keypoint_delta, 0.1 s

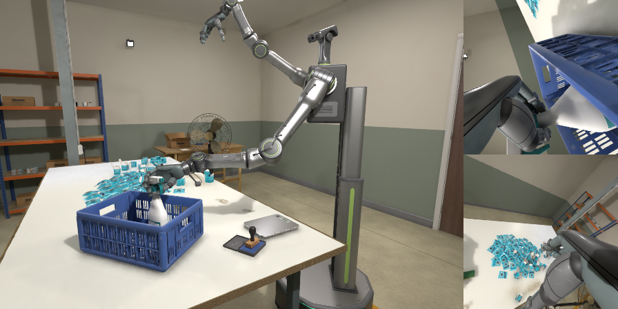R -115 -425 1669, 0 100 0, -97 0 25, 114, tips 18 -13 147, 25 124 148, 5 125 149, -15 125 145, -33 123 122. L -332 337 1039, -39 38 -84, 90 -5 -44, 16, tips 16 -27 147, 25 -63 149, 6 -59 149, -15 -75 144, -35 -77 129. Camera 1310, 0 17 99, 100 0 0

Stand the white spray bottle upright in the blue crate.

R500500500500500500500500500 L498499502509500495490501504t500506500i500489500m500491499r500493500l501492500
